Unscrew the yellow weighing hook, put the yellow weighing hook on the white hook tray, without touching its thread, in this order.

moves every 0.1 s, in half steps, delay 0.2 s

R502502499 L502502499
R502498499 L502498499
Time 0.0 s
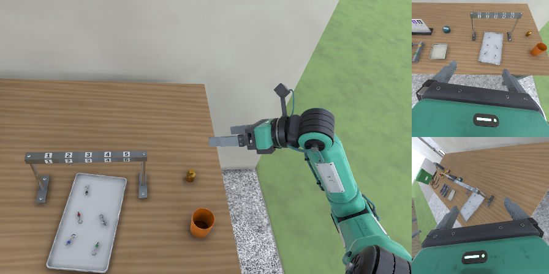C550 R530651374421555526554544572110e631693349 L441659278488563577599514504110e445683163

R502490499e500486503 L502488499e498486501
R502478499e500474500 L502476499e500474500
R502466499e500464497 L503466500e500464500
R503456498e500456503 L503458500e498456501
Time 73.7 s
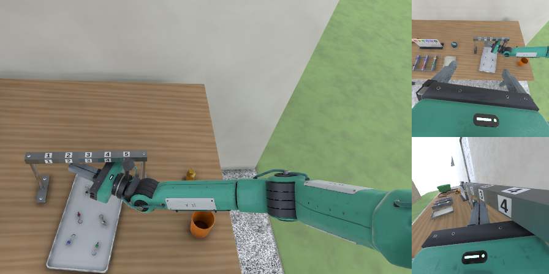C550 R436697372405491530530500595001e571662341 L441613278488563577599514504110e445637162

R501498504501572502500
R502500506500584500500
R505502506500592500500
R504504505500590500500
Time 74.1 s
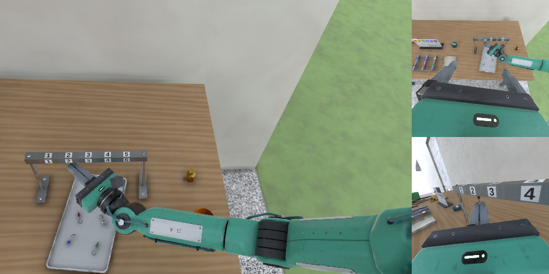C550 R436697373436491577577501564001e560674311 L441613278488563577599514504110e445637163

R504506502499572498500
R503506500499550498500
R503504500499524498500
hold
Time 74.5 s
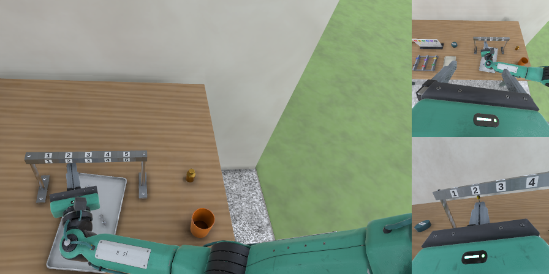C550 R437697373476491597597501524001e530660300 L441613278488563577599514504110e445637163

R504504502499500498500
hold
R503504500500500500513
R502502499
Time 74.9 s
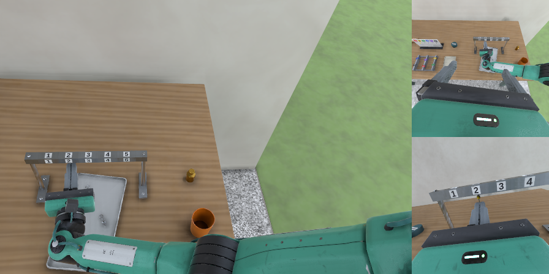C550 R437697373479491597598500521001e528658300 L441613278488563577599514504110e445637162

R504500495
R505498486
R507500479500494500500
R510500480500474500500e573556476
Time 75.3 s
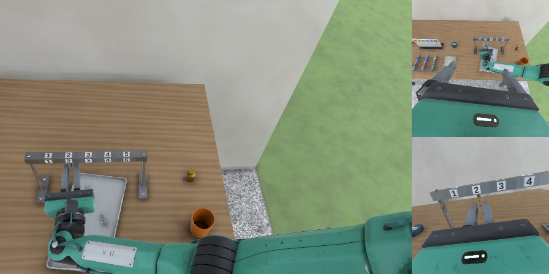C550 R437697371479491597598500522014e529660299 L441613278488563577599514504110e445637163

R513502487500456500500e616574486
R518500501501432502500
R517496509501410502500
R516500511501406502500e652518635
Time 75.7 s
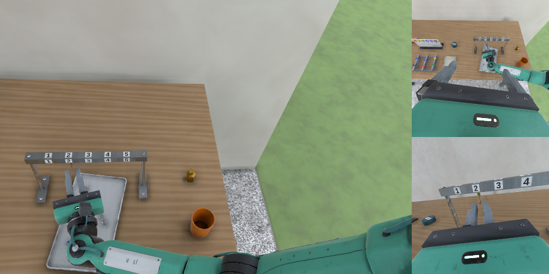C550 R439697369451491587587500550014e551673298 L441613277488563577599514504110e445637163

R509500508503412500500
R505504509502426499500
R504506512500446497500
R501506512499464498500
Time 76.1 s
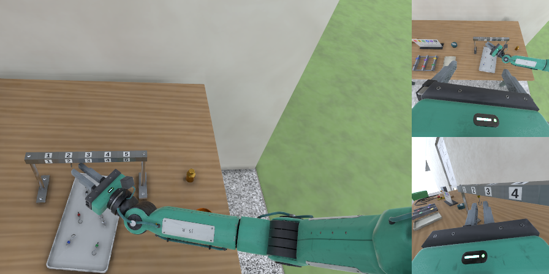C550 R441697371408490538538500593014e576670330 L441613278488563577599514504110e445637162

R495500509
R491500507
R488500504
R487500503
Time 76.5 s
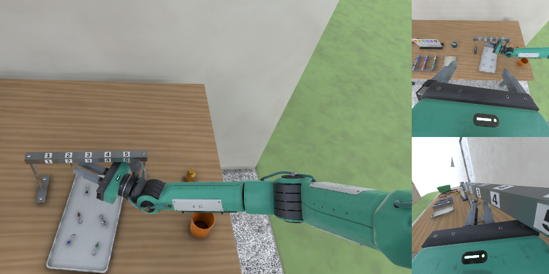C550 R440697373404491527527500596014e575662342 L441613278488563577599514504110e445637163

R484500499
R489500499
R494500499
hold
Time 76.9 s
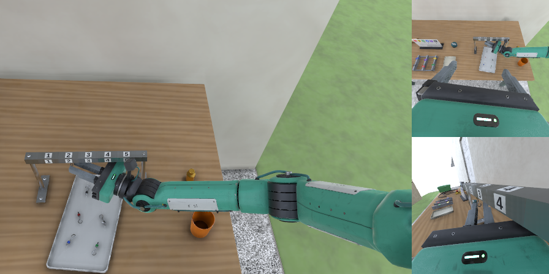C550 R437697373404491527527500596014e571662342 L441613278488563577599514504110e445637163

hold
hold
R500500500500500500486
hold
hold
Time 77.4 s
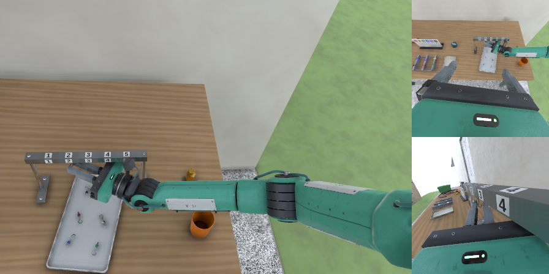C550 R436697372404491527527500596001e571662342 L441613278488563577599514504110e445637162

hold
R500500500500510500500
R500500500500532500500
R500498503501554502500
